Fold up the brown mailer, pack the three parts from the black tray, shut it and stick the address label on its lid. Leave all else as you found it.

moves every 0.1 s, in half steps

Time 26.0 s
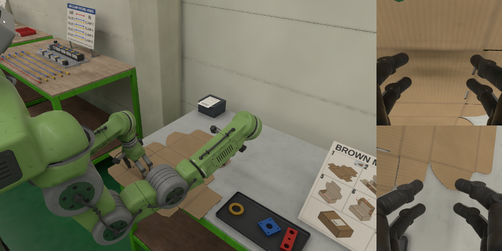C533 R532671459478583551555467577039t518472647i518528646m482527646r482472647e485641386 L450694462514598516426500567078t518547647i518453647m482453647r482547647e375661425

R518478510499554561500
R518480510498552563500
R516482509495550563500e537480500
R517484507492548564500e535496499
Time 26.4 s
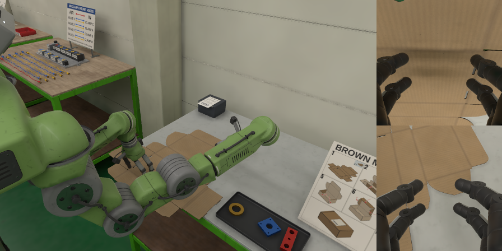C533 R536667462463570561588505548039t518472647i518528646m482527646r482472647e493633386 L450694462514598515426500568078t518547647i518453647m482453647r482547647e375661425

R516488509491546566500
R518488510491546566500
R516490509490544568500
R514492508490542568500
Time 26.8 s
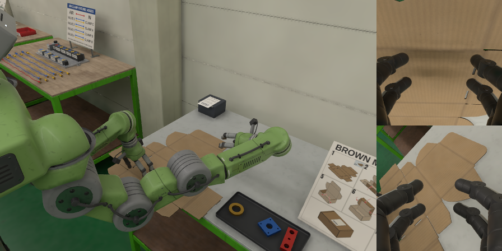C533 R540664464454553571584553515039t518472647i518528646m482527646r482472647e500629385 L450694462514598515426500567078t518547647i518453647m482453647r482547647e375662425

R510494508495530547500
R503498504498512520500
R498498499
hold
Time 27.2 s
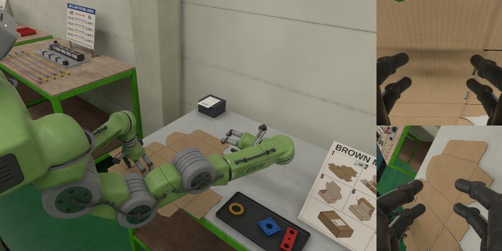C533 R542663465452544576571570503039t518472647i518528646m482527646r482472647e502627385 L450694462514598515426500568078t518547647i518453647m482453647r482547647e375662425

hold
hold
R496498500
L497500501
hold
R496498500
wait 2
